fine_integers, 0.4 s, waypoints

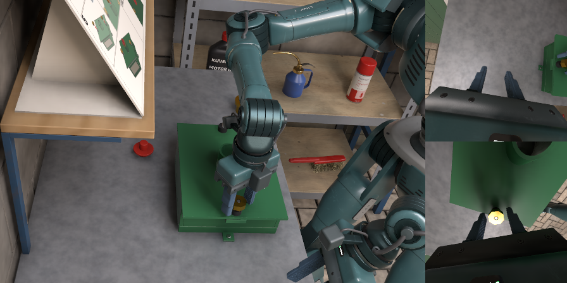R 496 -84 117, 0 -1 -100, -100 -8 0, 45. L 540 131 153, 45 -29 -85, -53 -85 0, 40. Base. Camera 974 374 819, -49 -58 -65, -83 55 14
49600,-8369,11685,23068,-21238,85,4518,54022,13073,15342,27613,-7965,7977,4009,0,0,0

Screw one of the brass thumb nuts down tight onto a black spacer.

49595,-8347,11706,30114,-8843,115,4518,54023,13077,15342,27614,-7964,7977,4009,0,0,0
